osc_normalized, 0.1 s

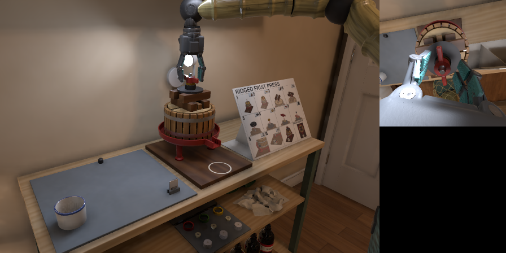R 854 -273 1062, 0 0 -100, -64 -77 0, 63. Camera 227 542 1274, 56 -74 -37, -79 -62 3

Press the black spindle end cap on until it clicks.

[0.000, 0.000, 0.000, 0.000, 0.000, 0.000, -0.12]
